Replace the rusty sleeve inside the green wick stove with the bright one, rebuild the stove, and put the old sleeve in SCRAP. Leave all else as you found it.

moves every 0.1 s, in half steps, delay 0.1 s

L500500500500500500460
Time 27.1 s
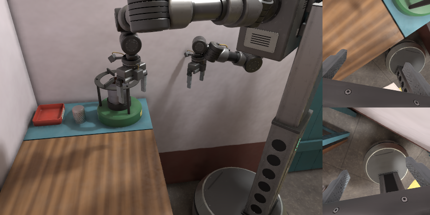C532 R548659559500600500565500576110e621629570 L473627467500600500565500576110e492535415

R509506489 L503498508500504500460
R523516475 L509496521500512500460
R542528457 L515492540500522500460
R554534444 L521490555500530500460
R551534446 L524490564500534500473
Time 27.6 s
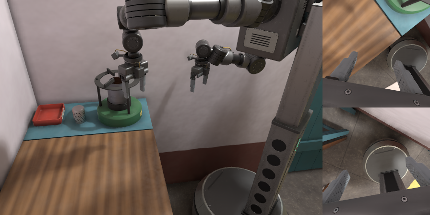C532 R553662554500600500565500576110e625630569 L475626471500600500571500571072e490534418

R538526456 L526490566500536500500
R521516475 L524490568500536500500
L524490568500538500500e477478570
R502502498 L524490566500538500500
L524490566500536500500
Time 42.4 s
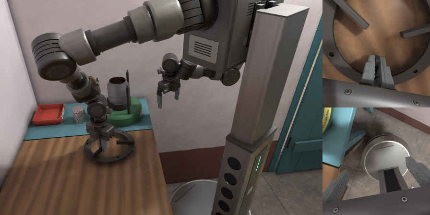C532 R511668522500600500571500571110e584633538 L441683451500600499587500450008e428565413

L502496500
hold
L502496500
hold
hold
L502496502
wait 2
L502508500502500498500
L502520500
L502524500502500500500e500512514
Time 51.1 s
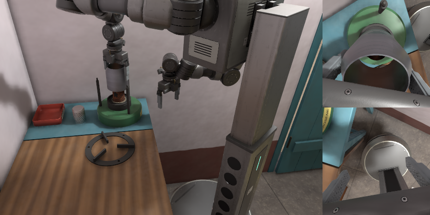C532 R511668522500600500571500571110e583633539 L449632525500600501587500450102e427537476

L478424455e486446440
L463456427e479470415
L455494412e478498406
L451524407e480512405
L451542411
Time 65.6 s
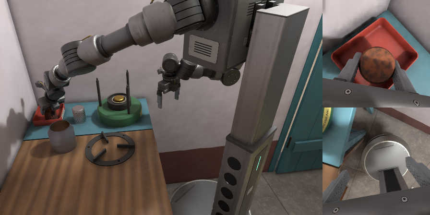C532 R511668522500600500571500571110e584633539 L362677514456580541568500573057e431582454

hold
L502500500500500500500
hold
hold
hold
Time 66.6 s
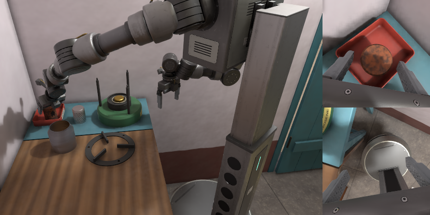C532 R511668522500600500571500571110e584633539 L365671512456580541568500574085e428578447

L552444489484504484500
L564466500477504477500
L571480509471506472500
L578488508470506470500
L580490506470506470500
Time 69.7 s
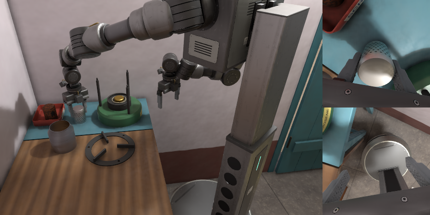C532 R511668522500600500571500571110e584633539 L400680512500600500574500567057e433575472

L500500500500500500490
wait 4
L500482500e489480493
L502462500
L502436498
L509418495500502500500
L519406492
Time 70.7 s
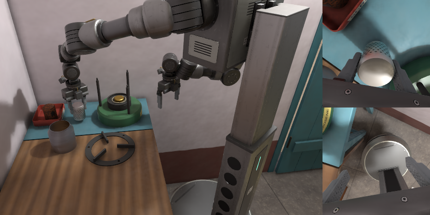C532 R511668522500600500571500571110e584633539 L400673512500600500574500567057e429569469

L534406486
L555420477498504498500e477448443
L577440469e484462439
L593464468498504498500e491482446
L602478475e495494461
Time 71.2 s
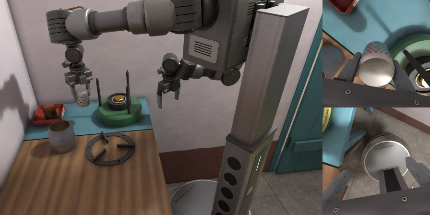C532 R511668522500600500571500571110e584633538 L411652507500600500576500565057e423556454

L605486497500502498500e499500494
L600486525500504500500e502492533
L590486554e507488567
L579490573e515490591
L566496579498502498500
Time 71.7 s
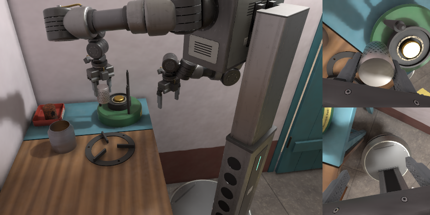C532 R511668522500600500571500571110e584633539 L436647509499600501578500563057e422554456

L555504574500504498500
L540514553
L524520531
L510516513
hold
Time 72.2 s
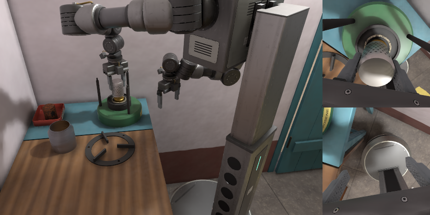C532 R511668522500600500571500571110e584633539 L448648525500600500579500561057e427556474

hold
hold
L500508500
L500520500
L500524500
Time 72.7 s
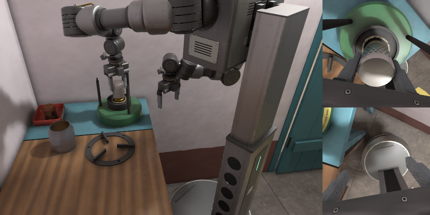C532 R511668522500600500571500571110e584633539 L449651525500600500579500561057e428557474

L500522500
L500518500
L500516498
L500510498
hold
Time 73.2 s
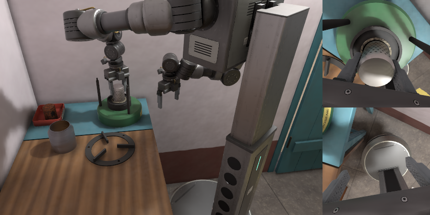C532 R511668522500600500571500571110e584633539 L449656525500600500579500561057e429561474

hold
hold
L502500500498500500528
hold
hold
hold
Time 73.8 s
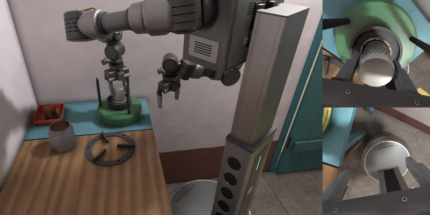C532 R511668522500600500571500571110e584633539 L449656525500600499579500561068e429562475

hold
hold
L500486500
L500464500
L496438498500504502525e489452495
L491418491500510500500e485424492
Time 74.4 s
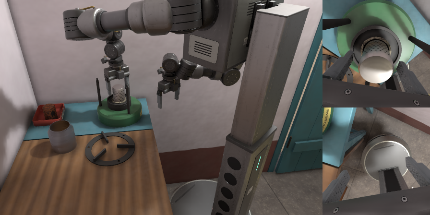C532 R511668522500600500571500571110e584633539 L449653525500600499579500561085e428560475

L476424471500518500500e480420471
L454452448500526500500
L439482428500532500500
L428500418500532500500
L426512414500530500500
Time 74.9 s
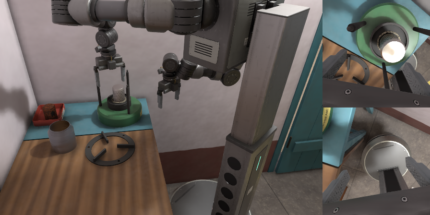C532 R511668522500600500571500571110e583633539 L440639516499600500589500546110e423545464

L428518416498528500500e489498416
Re502496498 L428520416498528500500e494496419
L428518420500528500500e498504419
Re502496498 L428518418500528500500
L428522414500526500500
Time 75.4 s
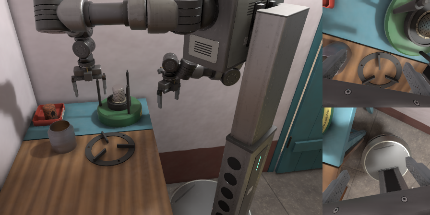C532 R511668522500600500571500571110e584632538 L422643495500600500598500522110e421545441

L428522416500528500500
L428520418500530502500
L433524423500530502500
L437528427500528502500e506502467
L449530441500524500500
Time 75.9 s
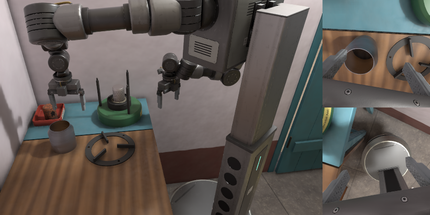C532 R511668522500600500571500571110e584633538 L403649473500600500600500497110e422547425

L467530461500518500500
L484526482
hold
L500502500500500502500
hold
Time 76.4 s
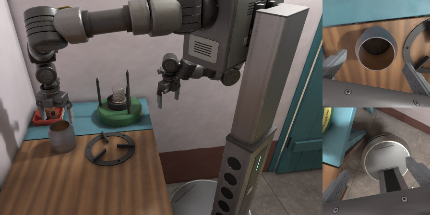C532 R511668522500600500571500571110e584633538 L395655464500600500599500484110e423549423

hold
L500520500
L500542500
L500562500
L500566500
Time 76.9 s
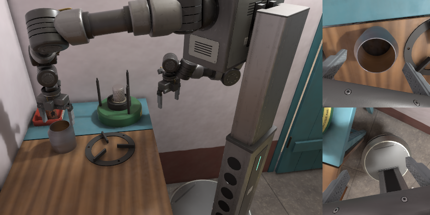C532 R511668522500600500571500571110e584633538 L396659464500600500599500484110e423552424

L502560500
L502550500
L500542500
L500534500
L500520500
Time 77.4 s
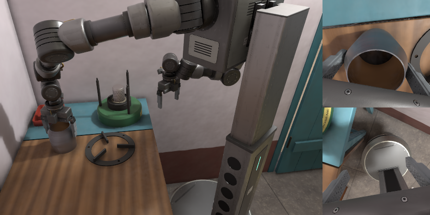C532 R511668522500600500571500571110e584633538 L396674464500600500599500484110e423561429

L500506500
hold
L502498500500500500460
L500500500500500500460
L500500500500500500460
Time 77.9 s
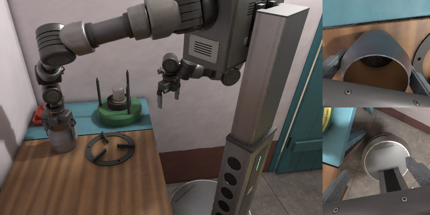C532 R511668522500600500571500571110e584633538 L396676464500600500599500484108e424563430

L500500500500500500460
L500500500500500500490
L500500500500500500490
L500500500500500500490
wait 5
L502482500
L502462502e496470487
L505436505500502500500e492454483
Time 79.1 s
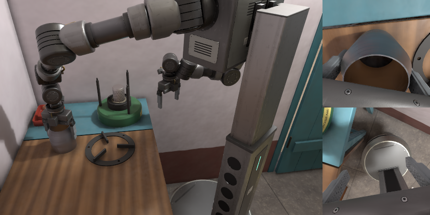C532 R511668522500600500571500571110e584633538 L396675464500600500599500484102e424562430

L513418510500504500500
L528406520500504500500
L541404529500504500500
L556416537500504498500
L565424547500504498500
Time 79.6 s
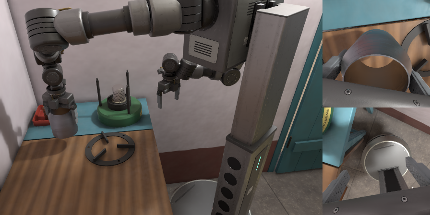C532 R511668522500600500571500571110e584633538 L399658466499600500598501482102e423550423

L574436552500504498500e494468517
L577442558500504500500
L579448561498504500500
L576448566
L570450567500504498500
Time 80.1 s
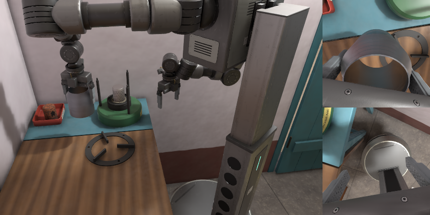C532 R511668522500600500571500571110e584632538 L419639481499600500598501478102e422542427

L565448573500504498500
L561448578500504498500e499454585
L558448582500504500500e504444593
L552448583500504500500e510450592
L551450587500504500500e520446599
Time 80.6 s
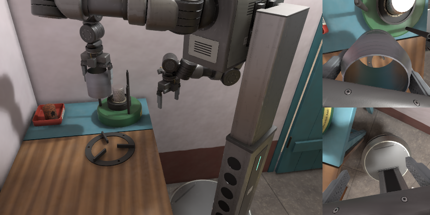C532 R511668522500600500571500571110e584632538 L435626500500600500597500475102e421533446

L549464591500504500500e523452600
L547484591500506500500e526478598
L539526576500506500500e521518585
L529564556500506500500e517544571
L515586528e509564543
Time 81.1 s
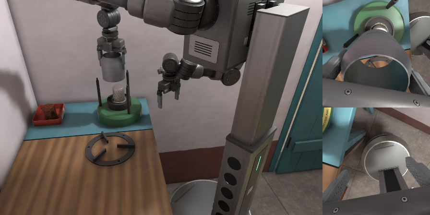C532 R511668522500600500571500571110e584633538 L447621522499600500596500471102e426526471

L505588509e500570518
L498584498
L498578498502502500500
L500564498
L502546500
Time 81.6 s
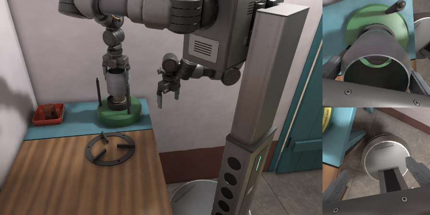C532 R511668522500600500571500571110e584632538 L448642525500600500595500469102e428542478

L500524500
hold
hold
hold
hold
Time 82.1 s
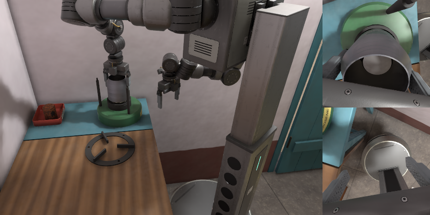C532 R511668522500600500571500571110e584632538 L449649525500600500595500468102e428547478

L502508500
L502516500
L500522498
L500518498
L500510498
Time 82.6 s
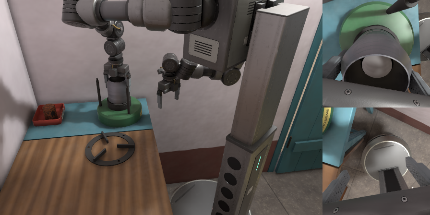C532 R511668522500600500571500571110e584632538 L449652526500600500595500468102e428549478

hold
hold
hold
L502500500500500500510
hold
hold
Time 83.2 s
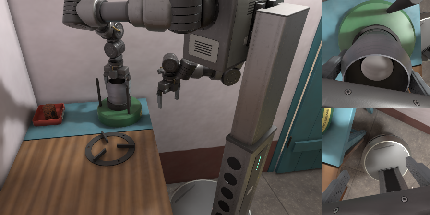C532 R511668522500600500571500571110e584632538 L449653525500600500595500468102e429551478

L500500500
L500488500
L500466500
L500446500e495456495
L500436500
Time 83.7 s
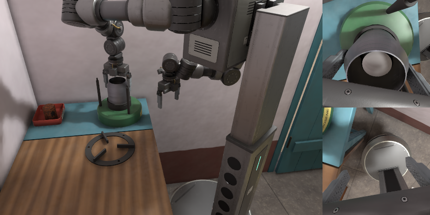C532 R511668522500600500571500571110e584632538 L449650525500600500595500468110e428549478

L500430500498500500460
L500426498498500500460
L500424484500504500460
L495422457500506500500
L493446429500508498460
